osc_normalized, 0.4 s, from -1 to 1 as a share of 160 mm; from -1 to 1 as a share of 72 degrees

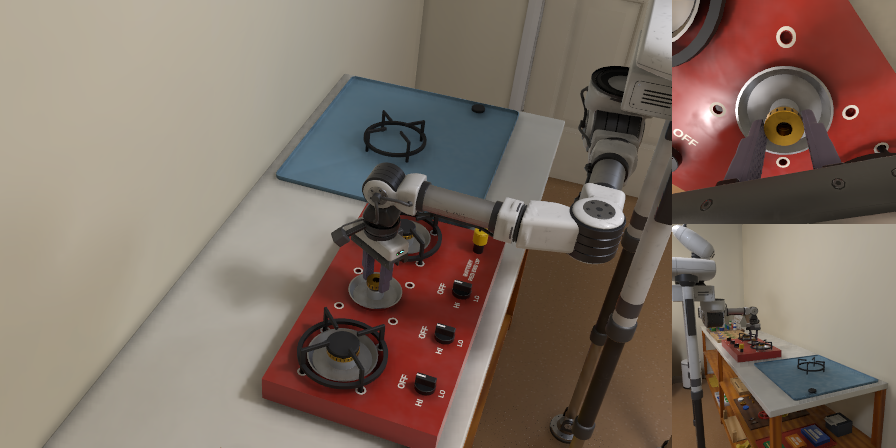R 596 384 101, 0 0 -100, 86 -51 0, 36. Base. Camera 280 1518 1164, 26 -74 -62, -93 -36 4

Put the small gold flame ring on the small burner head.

[0.002, -0.001, -0.048, 0.001, -0.001, 0.000, 0.41, 0.000, 0.000, 0.000]
